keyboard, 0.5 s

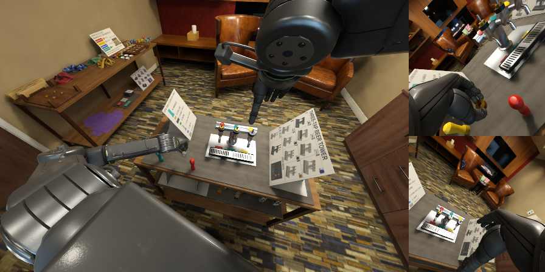R 128 205 259, 0 100 0, 49 0 87, 81, tips 13 -10 103, 18 89 104, 3 90 105, -11 90 102, -24 88 86. L -112 619 413, 0 100 0, -37 0 -93, 16, tips 13 -23 104, 20 -51 105, 5 -52 105, -8 -34 50, -18 -34 44. Base. Camera 775, 0 77 64, 100 0 0

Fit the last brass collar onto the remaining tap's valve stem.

L> d113 r59 w22 e16 x14 ring 0 -1 -1 little 0 -1 -1
